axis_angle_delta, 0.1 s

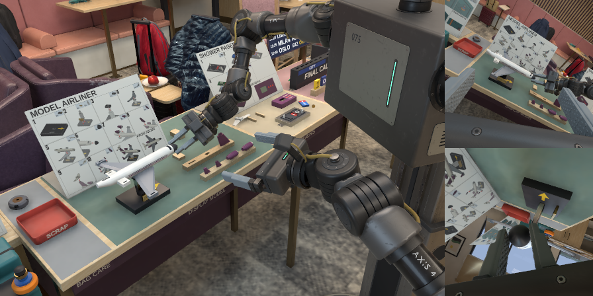R 512 -417 120, 86 13 -49, -42 71 -56, 27. L 437 54 347, 52 -84 -19, -78 -55 30, 110. Base. Camera 666 705 787, -23 -82 -52, -96 29 -3

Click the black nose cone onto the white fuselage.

right position: 0.0 0.1 -0.2; rotation: 0.06 -0.02 1.00 0.5; gripper: 0.0
left position: 0.3 0.1 -0.1; rotation: -0.36 0.93 -0.01 0.1
base: 0.0 0.0 0.1
